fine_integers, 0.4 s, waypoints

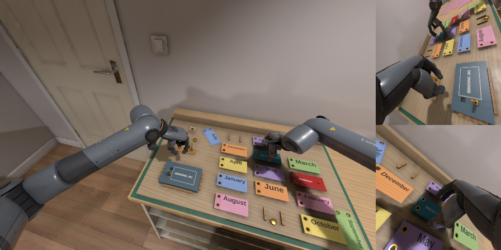R 577 -342 58, 0 0 -100, 97 -23 0, 64, tips 17 7 124, 27 87 125, 6 87 125, -13 40 67. L 530 49 106, -1 -2 -100, -39 92 -1, 8, tips 16 -29 123, 25 -63 125, 6 -44 75, -13 -41 67. Base. Camera 133 3 623, 73 2 -68, 3 -100 0
57683,-34205,5832,-24625,-19443,20,6372,1692,686,12390,2722,8697,12487,560,8719,12463,-1308,3999,6688,52994,4900,10638,6265,-30655,262,762,1628,-2936,12338,2495,-6299,12496,560,-4397,7486,-1313,-4053,6673,0,0,0

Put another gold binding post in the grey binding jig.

57669,-34224,5834,-24619,-19441,11,6389,1706,697,12386,2706,8725,12484,560,8776,12463,-1310,3998,6699,60255,-197,9642,3120,-31268,-55,777,1636,-2968,12342,2449,-6311,12493,560,-4398,7415,-1327,-3998,6601,-3,0,0
